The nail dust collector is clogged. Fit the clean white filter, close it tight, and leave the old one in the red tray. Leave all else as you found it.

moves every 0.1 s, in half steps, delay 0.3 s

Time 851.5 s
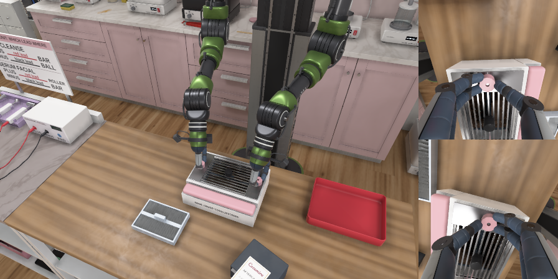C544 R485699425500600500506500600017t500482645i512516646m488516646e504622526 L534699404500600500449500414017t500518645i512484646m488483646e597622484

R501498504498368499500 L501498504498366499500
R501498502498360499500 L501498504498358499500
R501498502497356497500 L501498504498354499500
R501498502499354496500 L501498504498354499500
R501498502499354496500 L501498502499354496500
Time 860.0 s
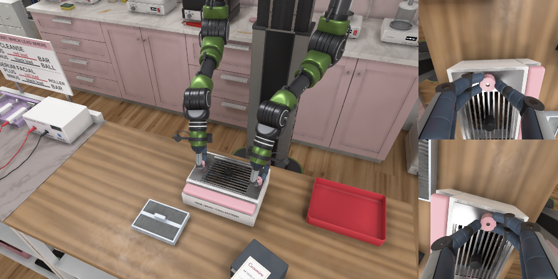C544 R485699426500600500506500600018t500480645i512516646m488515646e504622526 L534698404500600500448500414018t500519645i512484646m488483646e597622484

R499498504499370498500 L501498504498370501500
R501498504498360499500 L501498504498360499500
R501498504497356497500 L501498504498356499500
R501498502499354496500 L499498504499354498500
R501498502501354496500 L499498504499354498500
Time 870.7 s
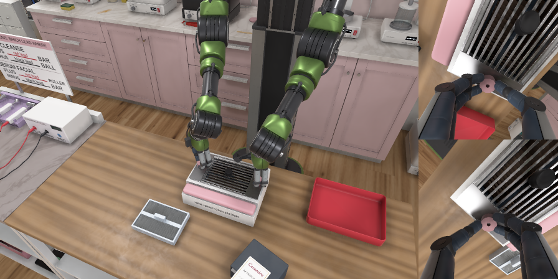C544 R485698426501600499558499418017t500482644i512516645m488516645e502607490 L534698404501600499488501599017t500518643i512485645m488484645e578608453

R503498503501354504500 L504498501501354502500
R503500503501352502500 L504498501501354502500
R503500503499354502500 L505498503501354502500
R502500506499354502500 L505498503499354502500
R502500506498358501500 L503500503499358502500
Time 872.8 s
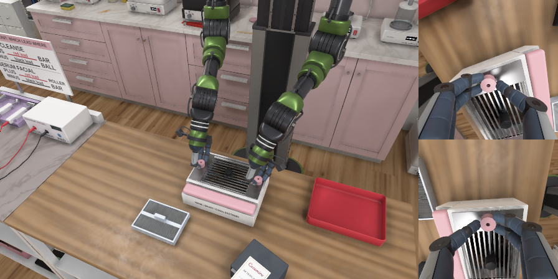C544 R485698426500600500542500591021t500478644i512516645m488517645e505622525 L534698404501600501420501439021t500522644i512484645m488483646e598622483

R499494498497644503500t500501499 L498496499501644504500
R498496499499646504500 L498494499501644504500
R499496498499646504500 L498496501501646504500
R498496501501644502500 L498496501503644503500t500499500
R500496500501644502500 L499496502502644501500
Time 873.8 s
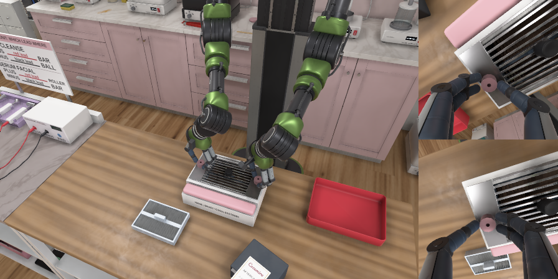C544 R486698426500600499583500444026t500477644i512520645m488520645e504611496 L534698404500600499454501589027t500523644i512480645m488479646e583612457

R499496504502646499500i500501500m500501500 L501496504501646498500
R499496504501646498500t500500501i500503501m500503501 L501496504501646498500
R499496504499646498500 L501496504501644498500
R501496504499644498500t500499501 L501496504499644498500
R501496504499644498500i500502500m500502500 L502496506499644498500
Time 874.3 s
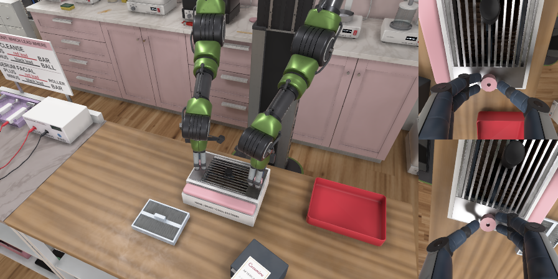C544 R485698425499600499490499401027t500477644i512520645m488521645e498604485 L534698404499600500556501583026t500523644i512480645m488479646e573604452

R501498504499644498500 L502498506499644498500
R501498504499644498500t500499500 L503498503499644498500
R501498504499644498500 L503498503499644498500
R503498503498644499500t500498500 L502498501498646501500
R503498503498646499500t500499501 L503498503498646501500
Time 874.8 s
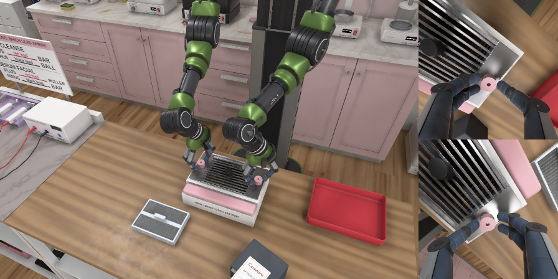C544 R485698425499600500412499453031t500476645i512524646m488524646e493610494 L534698404499600501600501500026t500523644i512480645m488479646e573610461

R503498503498646501500t500499501 L505498503498646501500
R503498503498646501500i500501500m500501500 L503496503498644501500
R502498501496644501500 L502498501498644501500
R502498501496642501500 L502498501499642502500
R502496499494632502500 L502498499497632503500
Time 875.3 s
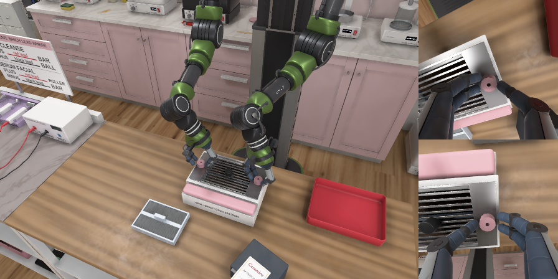C544 R485698426499600502412499547033t500474645i512524646m488524646e497618512 L534698404500600502555501417026t500523644i512480645m488479646e585618475

R501496498495618504500 L501496498497618505500
R501496498495584504500 L499496498495582506500t500499500
L501498498497548503500
R502498499496520501500
L500498500i500499500m500499500
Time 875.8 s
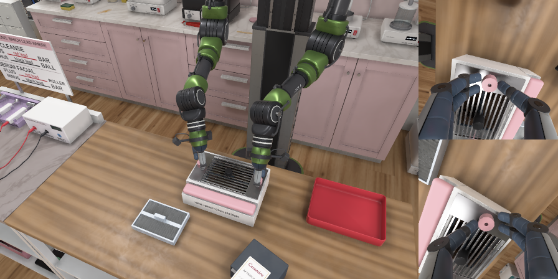C544 R485698426500600502485498599034t500474646i512525646m488525646e503622524 L534698405501600502466502406027t500524644i512480645m488479646e595622483

Lt500501501i500497501m500497501
Lt500502501i500496501
Rt500504500i500498501m500498501 Lt500500502i500500502m500502501
Rt500511500i500489501m500489501 Lt500491501i500503501m500504500
R500500500t500506498i500496499m500496499 L501502502498500501500m500505500
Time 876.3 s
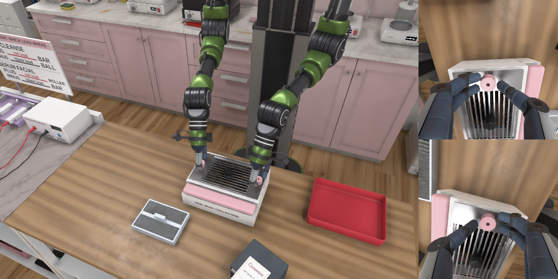C544 R485698426500600500506500600034t500474646i512525646m488525646e504622526 L534698404500600500447501415027t500523644i512479645m488478646e597622484

Rt500515494i500488496m500488496 Lt500495500i500506500m500505500
Rt500524488i500484493m500484493 Lt500501499i500505500m500505500
Rt500526487i500482492m500482492 L504500505t500498499i500501500m500501500
Rt500526487i500481492m500481492 Lt500487495i500507497m500507497
Rm500482493 Lt500476490i500514494m500515494
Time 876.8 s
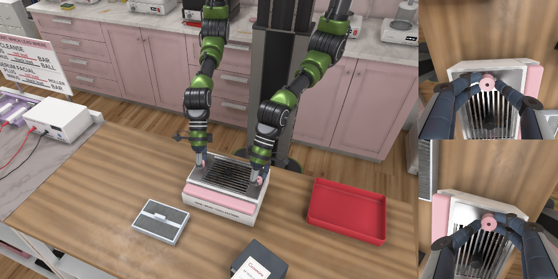C544 R485698425500600500506500600020t500481644i512518645m488518645e504622526 L534698404500600500447500415021t500519646i512481647m488481647e597622484

R499498504500498500500 L501500504500496500500t500468484i500521491m500521491
R500498506500474500500 L502500506500474500500t500470484m500521491
R500498506500444500500 L502500506502444499500t500471485i500520491
R500498506500410500500 L502500506502410499500
R497498505500386500500 L502498506500386500500
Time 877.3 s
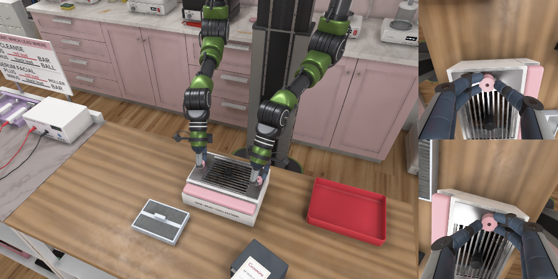C544 R485698425500600500505500600017t500482644i512517645m488516645e504622525 L534698404500600500448500414017t500517645i512483646m488483646e597622484

R497496505499372498500 L502498506498372499500
R497494505498366499500 L502496506498364499500
R499492502497362497500 L501494504498362499500
R499490502499362496500 L499492504498362499500
R498490501499362498500 L499490502497362497500
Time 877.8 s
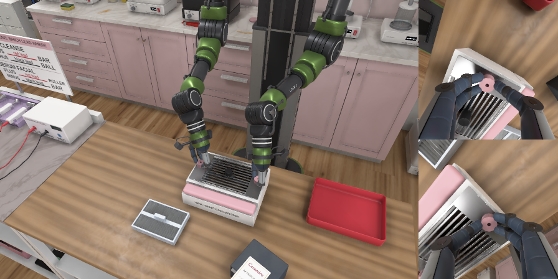C544 R486698425499600502444498583017t500482644i512517645m488516645e501621521 L534698404499600501509501400017t500517645i512484646m488483646e593621481

R498488501499364498500 L499490502499362496500
R498490501499372498500 L498490501499372498500
R498492501501388498500 L498490501499386498500
R498492501501420498500 L498492501499420498500
R500490500 L498490501501454498500
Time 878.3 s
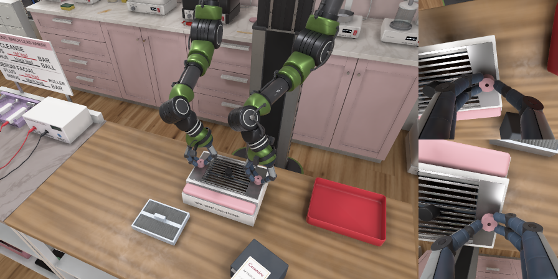C544 R485698426498600500400498507017t500482644i512517645m488516645e495616507 L534698404499600500585501447017t500517645i512483646m488483646e581616472

hold
R500492500500492500500 L498492501500492500500
hold
hold
hold
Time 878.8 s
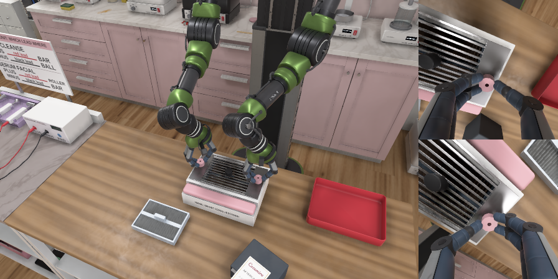C544 R485697426500600500406500465017t500482643i512517645m488516645e493611498 L534697404500600500599500487017t500517645i512483646m488483646e575612464

R500480500 L500480500
R495462504 L504460499
R478444519500508500500 L529442500500498500500
R455442540502516499500t500519493i500484495m500485494 L561440503t500473486i500521491m500522490
R429458562500534500500t500517494i500486495m500486495 L599456505500494500500
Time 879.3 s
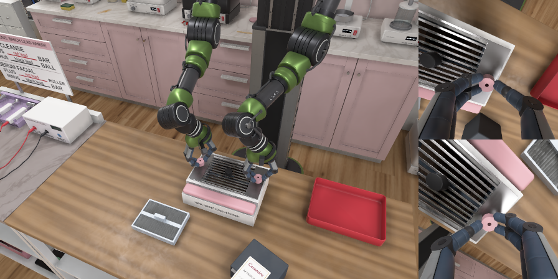C544 R485695426500600500407500464017t500483643i512517645m488516645e493611498 L534695404500600500599500488017t500517645i512483646m488483646e575611464

R410486578500550500500t500520492i500483494m500484494 L624484506501492502500
R412534578500564500500t500523489i500481492m500482492 L626530505500490500500
R423578566502572499500t500522490m500483492 L609574504500490500500
R447612547502568499500t500519492i500484494m500485494 L580610504500490500500
R465626529500560500500t500517493i500485494m500486494 L552628501500490500500
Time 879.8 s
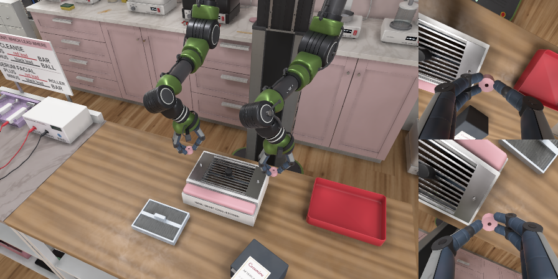C544 R474688435500600500402500482017t500483644i512518646m488517646e492616508 L549688404500600500600500491017t500517644i512483646m488483646e585617470

R482620518501544502500t500520491i500483493m500484493 L528622502
R491602511499528502500t500523490i500481492m500482492 L515604502
R498580507499514502500t500524489i500480491m500480491 L507580504
R500562506 L506562505
R501542504 L503542503
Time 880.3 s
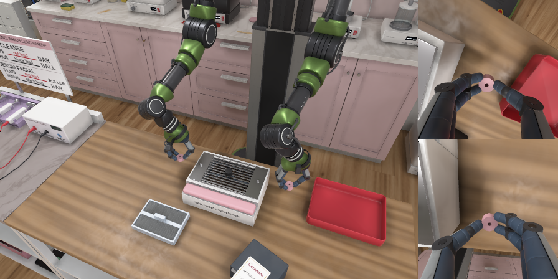C544 R465709442501600501402501522017t500483644i512518646m488517645e489617513 L562709404500600500600500497017t500517644i512483646m488483646e590618471

R501528502 L501528504
R501516502t500521490i500481492m500482492 L501518502
R502510501t500515494i500486495m500487495
hold
L501500502
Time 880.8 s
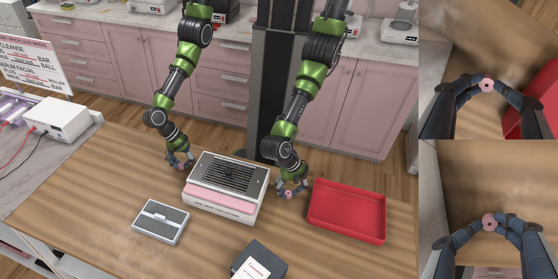C544 R465720443500600500403500526017t500483644i512518645m488516645e485614508 L562719404500600500600500498017t500517644i512483646m488483646e586615464

Rt500519493i500484494m500485494
Rt500522491i500482493m500482493
Rt500524488i500480491m500480491
hold
Rt500518492i500484494m500485494 Lt500480491i500516493m500518492
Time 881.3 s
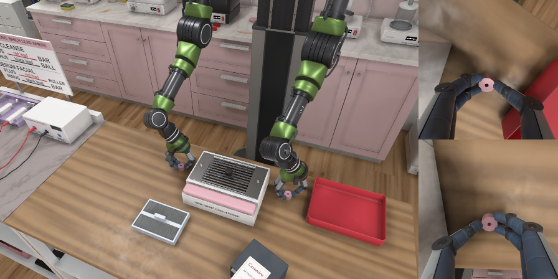C544 R465721443500600500403500526017t500482644i512518645m488516645e485614506 L562721404499600500600501498017t500517644i512483646m488483646e585614463

Rt500506498i500495498m500495498 Lt500493498i500506498m500506498
Rt500499500i500501500m500501500 L502500501t500501500i500499500m500499500
Rt500498500i500502500m500502500 Lt500502500i500498500m500498500
R501496502t500497500i500503500m500503500 L502496501t500503500i500497500m500497500
R501482502t500496500i500504500m500504500 L502480501t500504500i500496500m500496500
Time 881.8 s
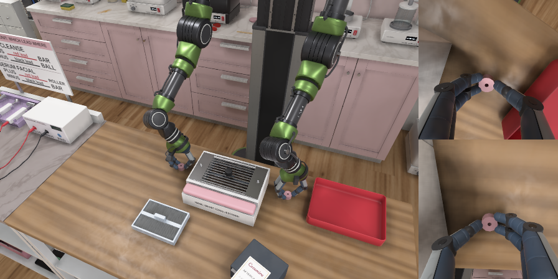C544 R465721443500600500403500526019t500482644i512518645m488517645e485614506 L562721404500600500600500498018t500517645i512482646m488482646e585614463

R501462502t500491501i500509501m500510501 L501460502500502500500t500511500i500490500m500490500
R502432501492500502500 L500442500500518500500t500509500i500492500m500492500
R507406502483498505500t500494501 L499434502499536498500
R516386499466492512500 L499436502499558498500
R526376497449488519500 L497440503499576496500
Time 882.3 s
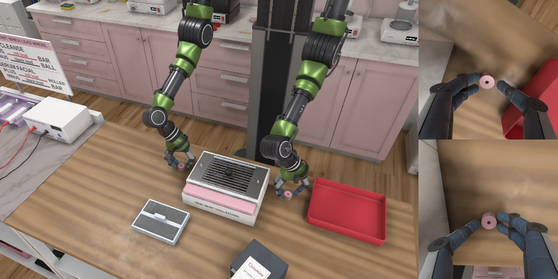C544 R464718442500600500403500526033t500475645i512525646m488524646e486615508 L562718404500600500600500497034t500526645i512475646m488475647e586616465

R542374488438482524500t500499500 L496446501499590496500
R560376478434478525500 L496450501501600496500
R584392461447472519500 L496452501501608496500
R603414445465470510500 L498452499500610494500
R617442431494468500500 L498452499500612494500
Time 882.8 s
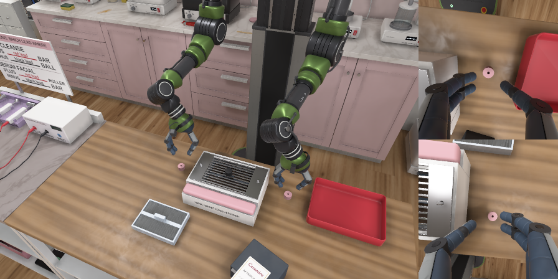C544 R468696440491596473402496520041t500471645i512529646m488529646e499622529 L561706404501600500589499455041t500530645i512471646m488471647e593620476

R625466422519468493500 L498452499501612496500
R630484417534470488500 L496452499503608495500
R630498418542474488500 L495450497503600495500
R619516428539480491500 L495446497501588496500
R602532443530486495500 L496446499501574498500
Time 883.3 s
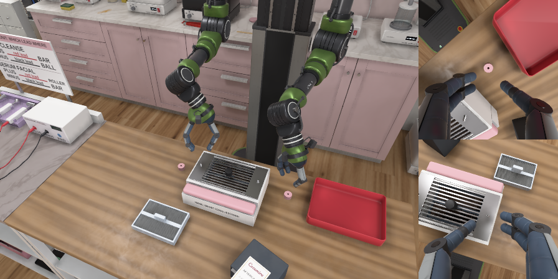C544 R489683428494591460400494501041t500470645i512529646m488529646e504623534 L561697404504600500534499406041t500530645i512471646m488471647e601623488

R569542465 L496466501499550498500
R539544483508496498500 L497494503500530500500
R515532494 L499508502
hold
hold
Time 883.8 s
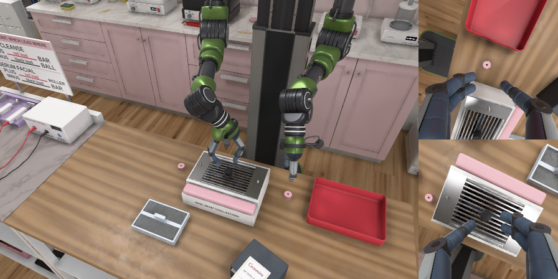C544 R509688416502598480401499489041t500470645i512529646m488529646e502618511 L559688404506600499483500401041t500530645i512471646m488471647e606624494

R501502502 L499500502500500500500
L501500502
hold
hold
hold
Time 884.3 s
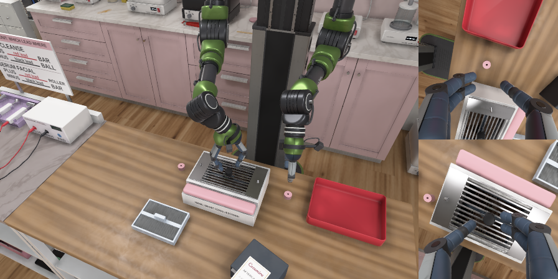C544 R510691415503598481401500488041t500470645i512529646m488529646e502617508 L559689404506600498479500402041t500530645i512471646m488471647e606624494

R499508504
R499520504t500508498i500494499m500495499
R499530504t500503500i500497500m500497500
R499534502t500507499i500494499m500495499
R499530502t500516495i500487497m500487497
R501524502t500503500i500498500m500498500
R501514502499500502500t500495502i500503501m500502501
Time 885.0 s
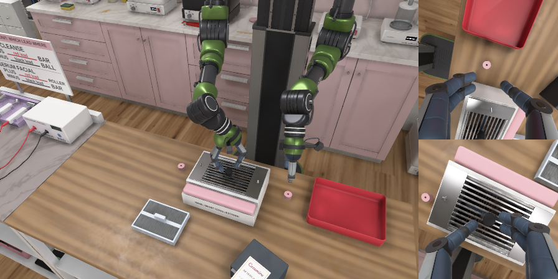C544 R510694415503598481401500488034t500475644i512526646m488526646e502617507 L559690404506600499479500402041t500530645i512471646m488471647e606624494

Rt500490504i500506502m500506502
Rt500493502
Rt500498500
hold
hold
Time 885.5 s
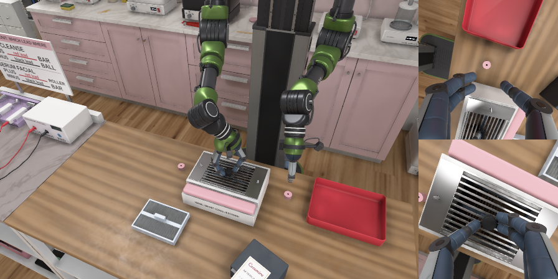C544 R510698416502598480401500488030t500476645i512523646m488523646e502616506 L559690404506600499479500402041t500530645i512471646m488471647e606624494

Rt500504500i500496500m500496500
Rt500512500i500489500m500489500
Rt500504500i500498500m500498500
Rt500507498i500494499m500494499
Rt500515493i500487495m500488495
Rt500522490i500481493m500482494
Rt500516494i500486495m500487496
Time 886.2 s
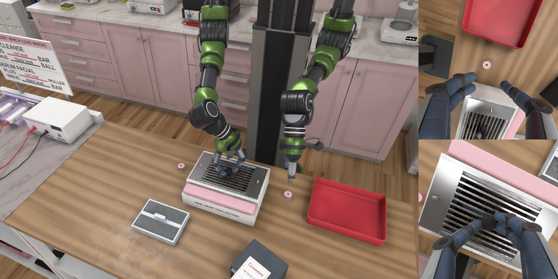C544 R510699416502598480401499488021t500481646i512519647m488519646e502616506 L559690404506600499479500402041t500530645i512471646m488471647e606624494

R501494502t500516494i500486495m500488496
R501488502t500516493
R501482502m500487495
R501474502t500517492i500485494
R501468502m500486495
R501462502t500520491i500482493m500484494
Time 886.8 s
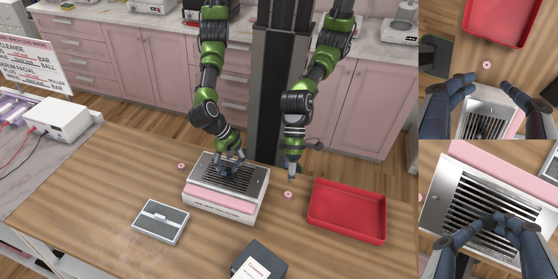C544 R510698416502598480401499488016t500483644i512516646m488516646e502616506 L559690404506600499479500402041t500530645i512471646m488471647e606624494

R501462502t500522490i500480492m500482493
R501464502
R501470502
Rt500521490m500482492
R499488502
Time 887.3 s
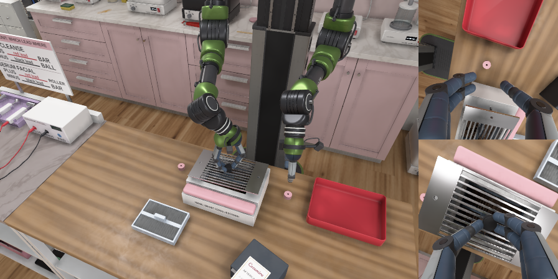C544 R510693415502598480401499489015t500484644i512516646m488516646e503617508 L559690404506600499479500402041t500530645i512471646m488471647e606624494

hold
hold
R501496502
hold
R501494504 L499498502
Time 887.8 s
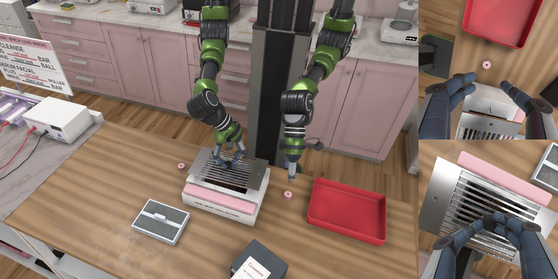C544 R510689416502598480401499488015t500484644i512516646m488516646e503617509 L559690404506600499479500402041t500530645i512471646m488471647e606624494

R495480506 L495492504
R487462512500502500500 L489484505
R467436522502508499500 L479480506497500503500
R448416536502516499500 L465480510493502506500
R432398545504528499500 L453484516489504512500
R419386553504540499500 L439488520485506519500
R416378556506554498500 L427492521481508526500
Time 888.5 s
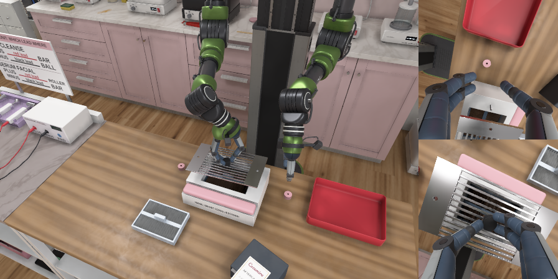C544 R508684417501598480401499490015t500484644i512516646m488516646e502618511 L558688404506600498479499402041t500530645i512471646m488471647e606624494

R415376558506564498500 L421496523477512529500
R414376556506572498500 L415498525479514529500
R416380556504578499500 L413500523485516527500
R420382554504580501500 L409500522495516520500
R419384553502582501500 L409500522506516513500
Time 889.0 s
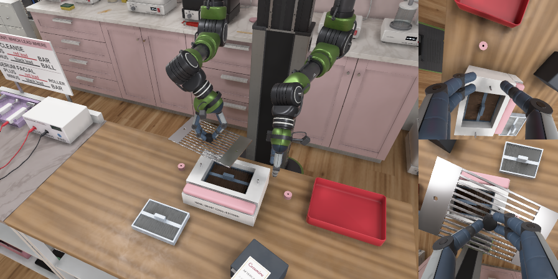C544 R493663426498599483401501517015t500484644i512516646m488516646e501621521 L546686407493599488476487404041t500530645i512471646m488471647e608624497

R419382553501582502500 L408500520518516505500
R418382553499580504500 L407502518525516501500
R416378556499578504500 L409508518531514499500
R414376556497572505500 L416514518530512497500
R414374556497564505500 L430524516524510497500
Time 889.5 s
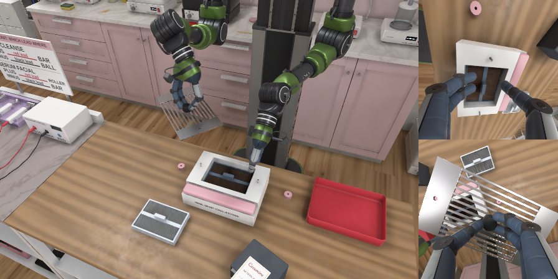C544 R476640437490599488424500565015t500484644i512516646m488516646e500622526 L528686411480597487468481407041t500530645i512471646m488471647e606624495

R414378556497552505500 L446532514516508499500
R419396553499538504500 L467538509
R428422548499524502500 L485538506504502501500
R451466533501514502500 L495534504
R473500520 L501528502
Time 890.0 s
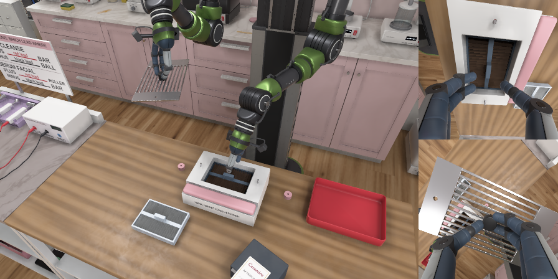C544 R460617447483598493461500592015t500484644i512516646m488516646e495621522 L512690414481598506461498408041t500530645i512471646m488471647e593622484

R490514509 L502518501
R499512504
hold
Rt500520491i500480491
hold
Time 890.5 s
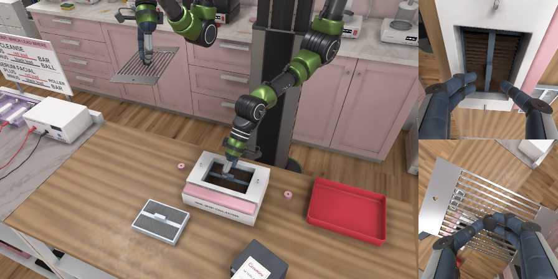C544 R450610454482598495471500596015t500484644i512516646m488516646e490619519 L510697415481598508460500408041t500530645i512471646m488471647e591621482

hold
hold
hold
R504496501
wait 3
L502510501t500497500i500504500m500504500
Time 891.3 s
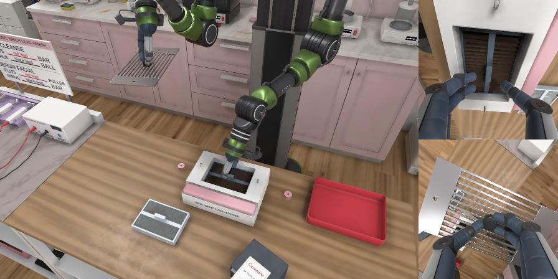C544 R450611454482598495471500596015t500484644i512516646m488516646e490619520 L510697415481598508460500408041t500530645i512471646m488471647e591621482

L504520501t500493500i500506500m500507500
L504532499t500493499i500505499m500506499
L504536499t500499500i500502500m500502500
L502532499t500497500i500504500m500505500
L502526501t500497501i500503501
L502516501i500504501
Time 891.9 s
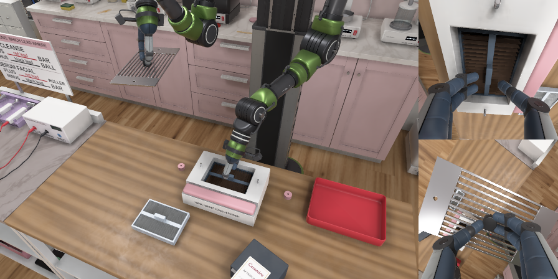C544 R450611454482598495471500596015t500484644i512516646m488516646e490619520 L510700415481598508460500408031t500524645i512476646m488476646e590621481

L503508503t500496499i500504499m500504499
Lt500485494i500513496m500513496
Lt500495499i500504499m500504499
Lt500490497i500508498m500507498
Lt500508503i500494502m500493502
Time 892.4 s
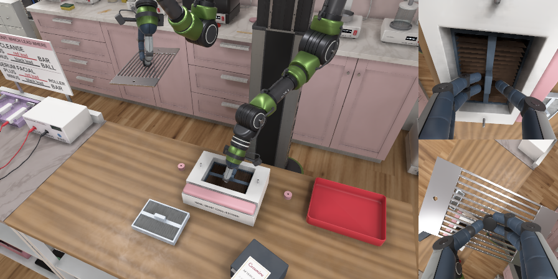C544 R450611454482598495471500596015t500484644i512516646m488516646e490619520 L510705415481598508460500408023t500521645i512480647m488481646e589620480

Lt500507503i500496502m500495502
Lt500499500i500501500m500501500
Lt500488495i500509497m500510497
Ri500479490m500481491 Lt500481492i500514495m500515495
Lt500502502i500499501m500499501
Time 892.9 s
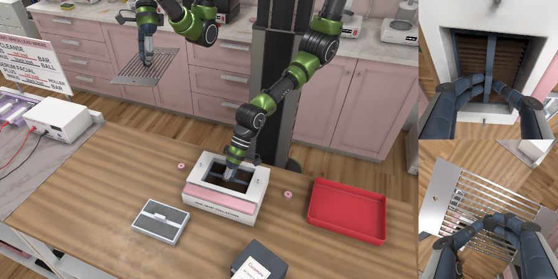C544 R450611454482598495471500596015t500484644i512516646m488516646e490619520 L510705415481598508460500408017t500518645i512483646m488483646e589620480

Lt500500501i500502500m500501500
Lt500492497i500507498m500507498
L502498501t500485493i500512495m500511495
L502494501
L502482499t500486493i500512495m500512495
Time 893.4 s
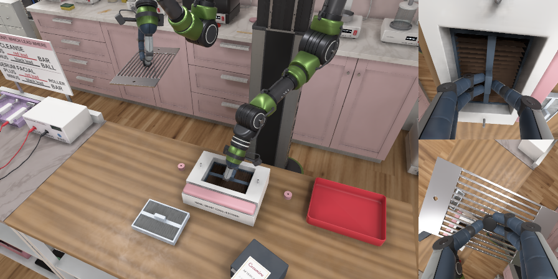C544 R450610454482598495471500596015t500484644i512516646m488515646e490619520 L510705415481598508460500408010t500514644i512487646m488487646e589620480

L502468501t500486494
L502452501
L502442501
L501436502
L501436502
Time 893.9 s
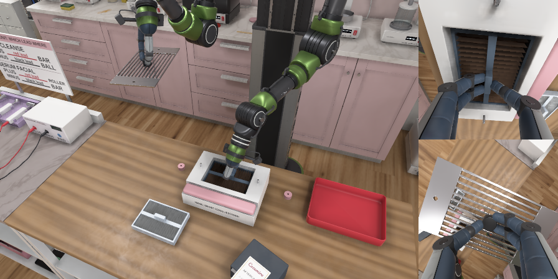C544 R450611454482598495471499596015t500484644i512516646m488515646e490619520 L510702415481598508460500408007t500512643i512488645m488488645e589620481

L501444502
L502452501
L502468501
hold
Rt500519492
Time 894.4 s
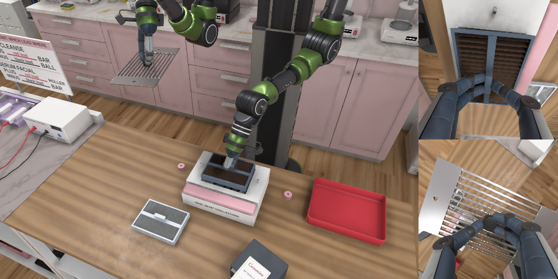C544 R450611454482598495471500596015t500484644i512516646m488515646e490619520 L510691415481598508460500408007t500512643i512488645m488488645e592621483

hold
hold
hold
hold
L508478500500498500500
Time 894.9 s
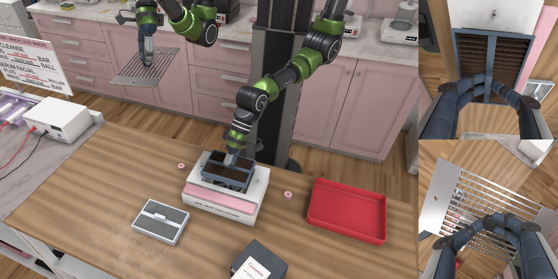C544 R450611454482598495471500596015t500483644i512516646m488515645e490619520 L510688415481598508460500408007t500512643i512488645m488488645e592621483

L522458496500496500500
L556446486499488498500
L593448477501480498500
L630462467501464496500
L653476462501448496500
L665488458500432494500
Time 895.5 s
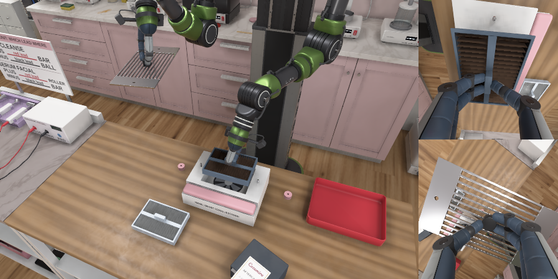C544 R450611454482598495471500596015t500483644i512516646m488515645e490619520 L511684414481598508461500408007t500512643i512488645m488488645e594622484

L669494457500420494500
L671496457500410494500
L671498457501402496500
L673500456499398496500
L673504456499398498500
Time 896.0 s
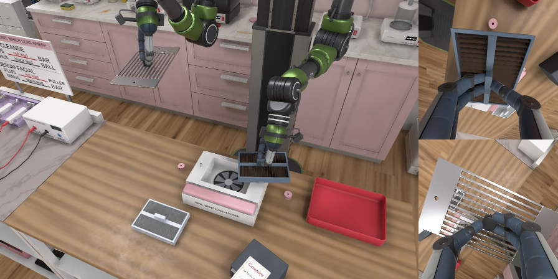C544 R450610454482598495471500596015t500483644i512516646m488515645e490619520 L541678406482598502496501400007t500511643i512488645m488488645e604623491

L670510455498400501500
L670518455496406501500
L666534456497416503500
L659552460497426503500
L636576465497442503500
